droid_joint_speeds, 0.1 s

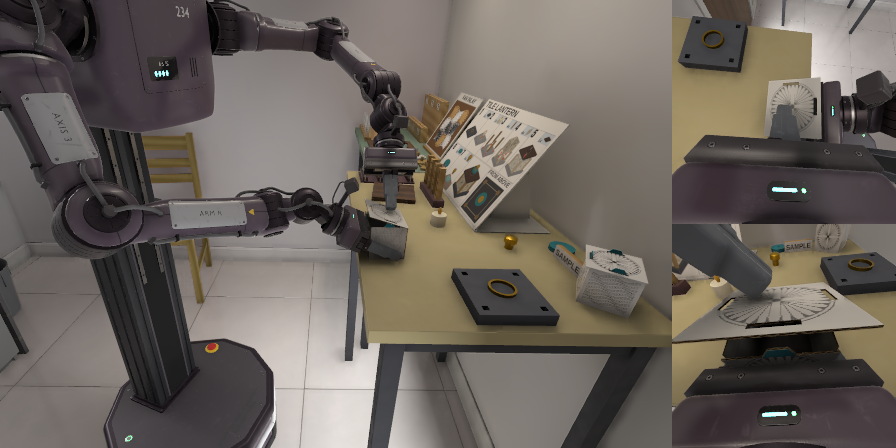R joints 30 15 -77 83 28 -36 -141, 569 92 919, 84 35 -42, 38 -92 0, 77. L joints 90 52 -110 98 -31 13 -109, 557 105 1009, 25 -62 -75, -93 -37 0, 0. Torso joints 829. Base. Camera 674 -575 1299, -30 84 -45, 94 35 3

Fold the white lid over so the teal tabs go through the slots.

[0.00, 0.00, 0.00, 0.00, 0.00, 0.00, 0.00, 0.30, -0.03, -0.01, -0.01, -0.01, 0.02, -0.02, -0.01, 0.97, 0.000, 0.000, 0.000, 0.00]
